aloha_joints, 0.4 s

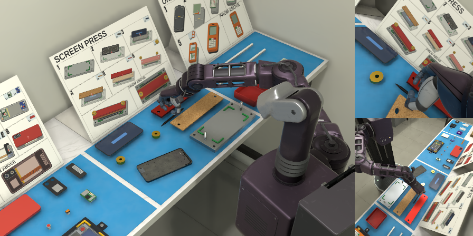R joints 93 34 -102 81 73 -49 42, 630 -101 46, -2 6 -100, 97 25 0, 9, tips 14 22 90, 15 51 91, 5 37 62, -8 34 55, -18 33 50. Torso joints 547. Base. Camera -378 609 1105, 60 -45 -66, -59 -81 0
[1.628, 0.593, -1.779, 1.406, 1.276, -0.850, 0.734, 0.11, 0.014, 0.022, 0.090, 0.015, 0.051, 0.091, 0.005, 0.037, 0.062, -0.008, 0.034, 0.055, -0.018, 0.033, 0.050, 0.547, 0.000, 0.000, 0.000]

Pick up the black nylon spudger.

[1.604, 0.526, -1.803, 1.389, 1.179, -0.863, 0.812, 0.00, 0.015, 0.029, 0.088, 0.016, 0.049, 0.089, 0.005, 0.037, 0.061, -0.008, 0.034, 0.054, -0.018, 0.033, 0.049, 0.547, 0.000, 0.000, 0.000]
